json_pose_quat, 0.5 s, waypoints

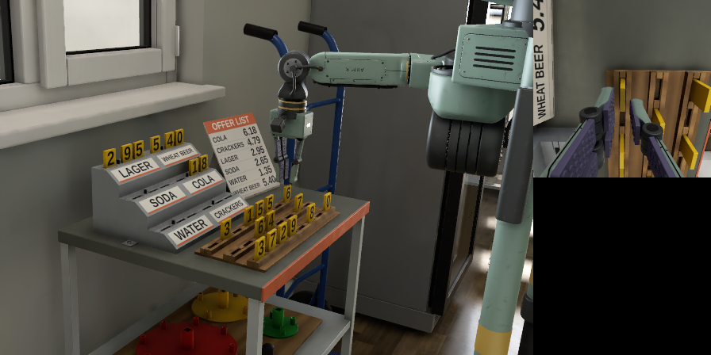R 687 -188 81, 0 0 -100, -99 -17 0, 16. Base. Camera -98 968 485, 57 -77 -28, -80 -60 5
{"arm": {"position": [0.687, -0.188, 0.081], "rotation": [0.001, -0.765, 0.644, 0.001], "gripper": 0.016}, "base": [0.000, 0.000, 0.000]}

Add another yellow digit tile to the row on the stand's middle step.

{"arm": {"position": [0.686, -0.188, 0.052]}}
